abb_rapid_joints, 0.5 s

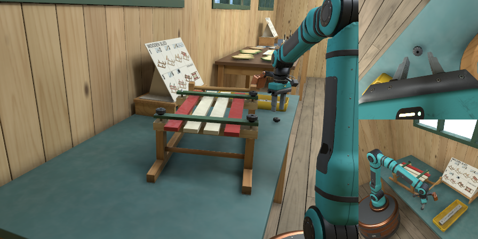R joints 75 8 107 0 65 -39, 227 -621 68, 0 1 -100, 59 81 0, 48. Camera 275 813 482, 27 -91 -33, -96 -28 0
MoveAbsJ [75.1,7.7,107.2,0.1,65.3,-38.8], vmax, fine, tool0;
g_MoveTo 48.0;

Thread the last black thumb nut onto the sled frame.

MoveAbsJ [75.2,8.1,107.9,0.3,64.0,-38.9], vmax, fine, tool0;
